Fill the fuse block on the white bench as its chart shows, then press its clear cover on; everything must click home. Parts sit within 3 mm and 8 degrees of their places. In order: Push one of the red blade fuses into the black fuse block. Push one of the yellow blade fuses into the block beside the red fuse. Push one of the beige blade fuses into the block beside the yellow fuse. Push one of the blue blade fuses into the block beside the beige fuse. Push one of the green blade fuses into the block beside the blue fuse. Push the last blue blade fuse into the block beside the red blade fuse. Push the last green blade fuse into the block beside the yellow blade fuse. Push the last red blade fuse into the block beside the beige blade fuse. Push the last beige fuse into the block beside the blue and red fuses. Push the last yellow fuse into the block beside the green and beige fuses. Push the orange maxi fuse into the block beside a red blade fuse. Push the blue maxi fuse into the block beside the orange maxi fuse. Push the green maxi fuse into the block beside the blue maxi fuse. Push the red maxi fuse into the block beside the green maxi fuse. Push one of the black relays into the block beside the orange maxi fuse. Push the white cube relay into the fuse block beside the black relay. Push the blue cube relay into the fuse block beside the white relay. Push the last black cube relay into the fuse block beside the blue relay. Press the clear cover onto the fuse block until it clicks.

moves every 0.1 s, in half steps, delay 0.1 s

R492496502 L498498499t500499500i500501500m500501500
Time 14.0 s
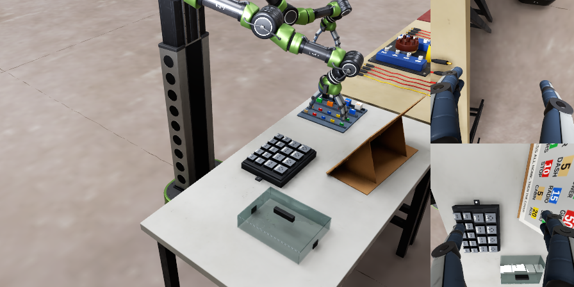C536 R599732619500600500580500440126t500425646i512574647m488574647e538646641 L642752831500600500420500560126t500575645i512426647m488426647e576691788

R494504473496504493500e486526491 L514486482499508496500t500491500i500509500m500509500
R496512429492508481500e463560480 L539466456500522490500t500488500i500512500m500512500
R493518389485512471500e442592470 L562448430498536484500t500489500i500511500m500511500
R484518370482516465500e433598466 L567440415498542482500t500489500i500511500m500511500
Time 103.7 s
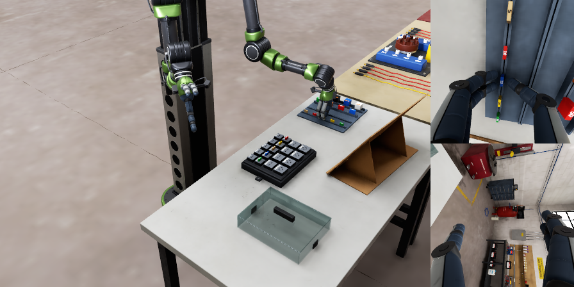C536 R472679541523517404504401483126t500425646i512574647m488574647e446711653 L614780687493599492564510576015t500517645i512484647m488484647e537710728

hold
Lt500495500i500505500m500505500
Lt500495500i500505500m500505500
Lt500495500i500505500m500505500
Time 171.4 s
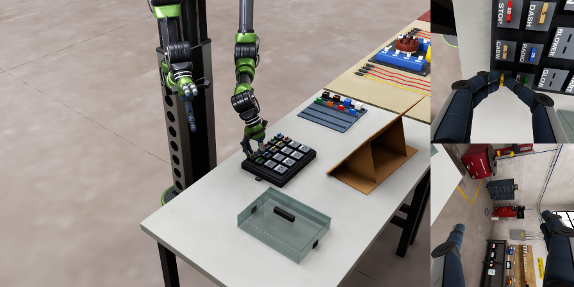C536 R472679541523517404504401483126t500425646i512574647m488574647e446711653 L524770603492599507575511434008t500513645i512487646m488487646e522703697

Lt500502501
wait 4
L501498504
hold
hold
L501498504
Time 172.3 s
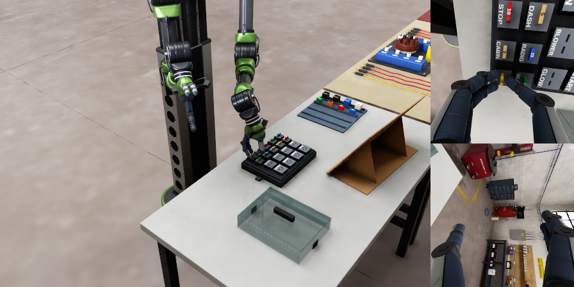C536 R472679541523517404504401483126t500425646i512574647m488574647e446711653 L524769603492599507575511434011t500515646i512486647m488487646e522703697

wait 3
L499492504
L499486504498502500500
L499484504
hold
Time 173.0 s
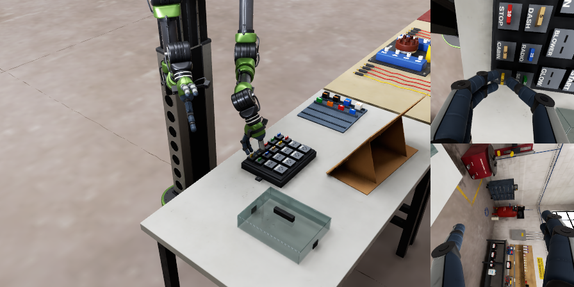C536 R472679541523517404504401483126t500425646i512574647m488574647e446711653 L524768604492599507574510434011t500515646i512486647m488487646e522703698

L501494504
hold
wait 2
Lt500491498i500508497m500508497
hold
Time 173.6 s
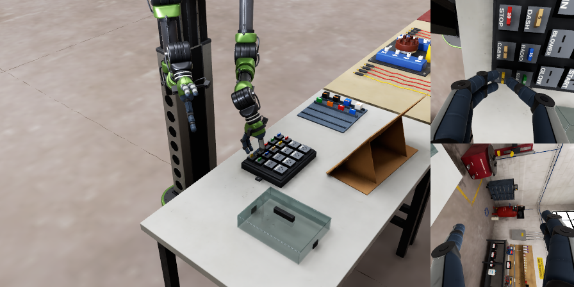C536 R472679541523517404504401483126t500425646i512574647m488574647e446711653 L524767604492599507574510434008t500513645i512488646m488488646e522703698

Lt500491498i500508497m500507498
Li500506498m500506499
Li500504499
Lm500503499
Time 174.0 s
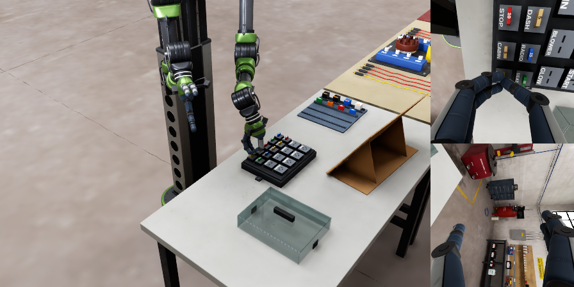C536 R472679541523517404504401483126t500425646i512574647m488574647e446711653 L524767604492599507574510434000t500506644i512496643m488496644e522703698

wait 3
L499500502
L499502502502498500500
L499506502
L499510504
L499514504
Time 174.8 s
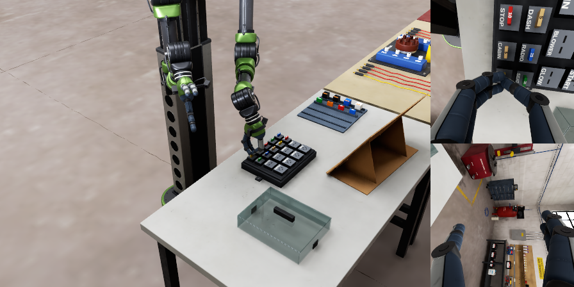C536 R472679541523517404504401483126t500425646i512574647m488574647e446711653 L524768604492599508575511434000t500506644i512496644m488496644e522703697

L499518506t500498499
hold
Lt500498500
Lt500498501
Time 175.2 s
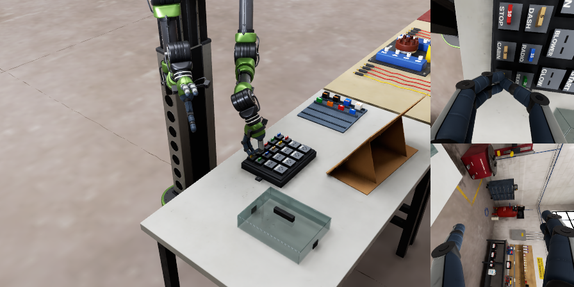C536 R472679541523517404504401483126t500425646i512574647m488574647e446711653 L524769604493599507575510434000t500504643i512495644m488495644e522703697

Lt500498502m500505498
Lm500504499
Lt500512502i500492502m500492502
L497510507t500521502i500488502m500488502
